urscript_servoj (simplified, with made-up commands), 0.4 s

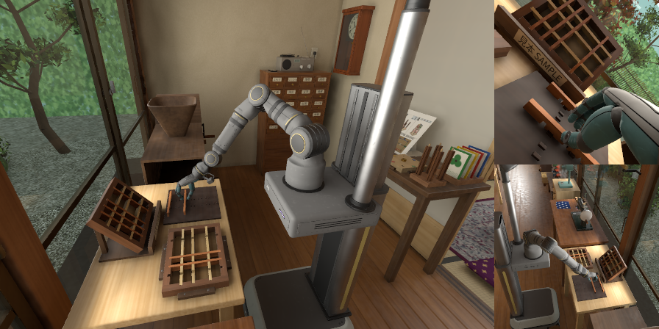R joints 69 62 36 105 -26 -11 -30, 492 -216 51, 13 -1 -99, 99 -2 13, 14, tips 13 26 104, 18 53 105, 4 52 105. Torso joints 568. Base. Camera 424 675 649, -20 -87 -45, -98 21 2
servoj([1.2050, 1.0880, 0.6283, 1.8309, -0.4597, -0.1849, -0.5270])
rq_move(210)
set_thumb([0.013, 0.026, 0.104])
set_index([0.018, 0.053, 0.105])
set_middle([0.004, 0.052, 0.105])
set_torso([0.568])
set_base([0.000, 0.000, 0.0000])

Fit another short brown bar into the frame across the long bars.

servoj([1.2058, 1.1080, 0.6278, 1.8182, -0.4669, -0.1924, -0.5303])
set_middle([0.004, 0.053, 0.105])
set_base([0.000, 0.000, -0.0003])
